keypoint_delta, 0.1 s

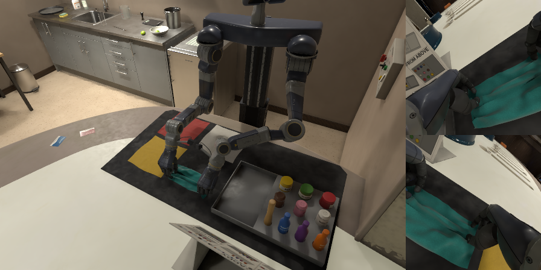R -186 974 795, 11 99 -5, -50 2 -87, 9, tips 15 30 124, 15 64 125, 6 44 75, -10 40 66, -22 40 59. L -37 974 697, -9 99 8, 52 -2 85, 2, tips 16 -35 123, 16 -61 124, 7 -43 72, -10 -40 64, -21 -40 58. Base. Camera 989, -3 67 74, 100 4 0

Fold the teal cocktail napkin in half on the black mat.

R500503500498500497502499505t500500500i500500500m500500500r499500500l500500500 L499500500503501504499501496t499507501i499495501m499500502r500500502l500500502 B500500500
